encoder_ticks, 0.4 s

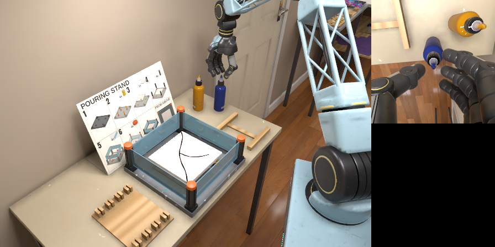R joints 60 40 13 83 -9 58 -18, 532 -603 206, 1 0 -100, 89 -46 1, 25, tips 0 -25 176, 30 23 178, 0 23 178, -30 23 178. Torso joints 550. Base. Camera 251 622 897, 27 -73 -62, -94 -35 0
2733,2509,2192,2990,1944,2704,1841,25,0,-25,176,30,23,178,0,23,178,-30,23,178,550,0,0,2048

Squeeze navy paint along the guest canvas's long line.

2729,2509,2140,2976,2081,2721,2183,59,0,-44,176,30,41,178,0,41,178,-30,41,178,551,0,0,2048
